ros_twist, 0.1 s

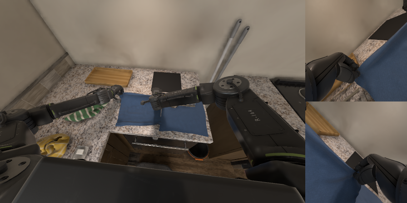R 568 40 986, 29 2 -96, 95 8 29, 0, tips 12 42 101, 18 46 105, 4 47 105, -10 40 102, -23 42 92. L 570 272 986, 29 -4 -96, -95 12 -30, 0, tips 13 -40 102, 19 -49 106, 4 -45 104, -11 -40 102, -23 -42 92. Base. Head 6 54. Camera 132 9 1541, 58 6 -82, 10 -100 0

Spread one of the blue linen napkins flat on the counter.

right_twist: {linear: {x: 0.000, y: 0.000, z: 0.000}, angular: {x: 0.00, y: 0.00, z: 0.00}}
right_gripper: {position: 0.000}
right_thumb: {thumb_x: 0.000, thumb_y: 0.000, thumb_z: 0.000}
right_index: {index_x: 0.000, index_y: 0.000, index_z: 0.000}
right_middle: {middle_x: 0.000, middle_y: 0.000, middle_z: 0.000}
right_ring: {ring_x: 0.000, ring_y: 0.000, ring_z: 0.000}
right_little: {little_x: 0.000, little_y: 0.000, little_z: 0.000}
left_twist: {linear: {x: 0.000, y: 0.000, z: 0.000}, angular: {x: 0.00, y: 0.00, z: 0.00}}
left_gripper: {position: 0.000}
left_thumb: {thumb_x: 0.000, thumb_y: 0.000, thumb_z: 0.000}
left_index: {index_x: 0.000, index_y: 0.000, index_z: 0.000}
left_middle: {middle_x: 0.000, middle_y: 0.000, middle_z: 0.000}
left_ring: {ring_x: 0.000, ring_y: 0.000, ring_z: 0.000}
left_little: {little_x: 0.000, little_y: 0.000, little_z: 0.000}
cmd_vel: {linear: {x: 0.016, y: 0.004}, angular: {z: -0.01}}
head: {pan: 0.00, tilt: 0.00}
